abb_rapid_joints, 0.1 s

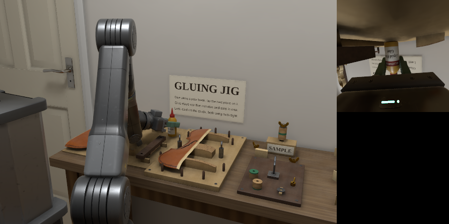R joints -27 43 107 -117 57 -28, 642 139 57, 88 -39 -28, 41 91 0, 34. Torso joints 302. Base. Camera -416 -460 507, 82 48 -31, 50 -86 -1
MoveAbsJ [-26.6,42.7,106.7,-117.2,56.8,-28.3], vmax, fine, tool0;
g_MoveTo 33.9;
Set_torso [301.8];
Set_base [0.0,0.0,0.0];

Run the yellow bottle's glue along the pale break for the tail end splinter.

MoveAbsJ [-27.0,40.1,106.6,-114.7,56.1,-27.8], vmax, fine, tool0;
g_MoveTo 29.4;
